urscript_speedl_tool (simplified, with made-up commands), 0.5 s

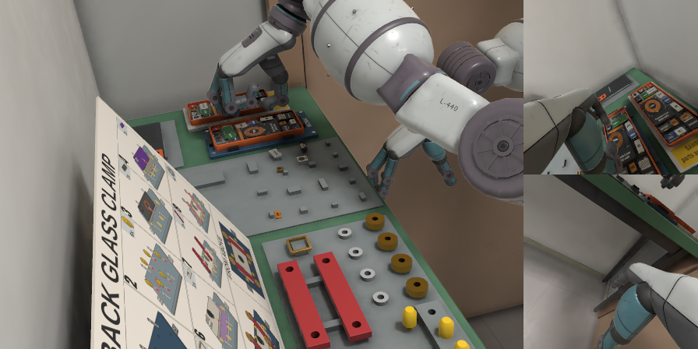R 227 731 1050, 9 100 2, -99 9 -4, 119, tips 21 -14 152, 30 130 154, 6 130 154. L -74 503 991, -1 100 0, 97 1 22, 22, tips 24 -28 133, 25 -88 135, 9 -54 93. Base. Camera 1407, -6 54 84, 99 11 0

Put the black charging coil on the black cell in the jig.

right: speedl(in_tool([0.000, 0.000, 0.000, 0.00, 0.00, 0.00]), a=5)
right: rq_move(0)
right: set_thumb([0.000, 0.000, 0.000])
right: set_index([0.000, 0.000, 0.000])
right: set_middle([0.000, 0.000, 0.000])
left: speedl(in_tool([-0.005, -0.002, 0.058, 0.00, -0.01, 0.20]), a=5)
left: rq_move(207)
left: set_thumb([0.000, 0.000, 0.000])
left: set_index([0.000, 0.000, 0.000])
left: set_middle([0.000, 0.000, 0.000])
set_base([0.000, 0.000, 0.000])
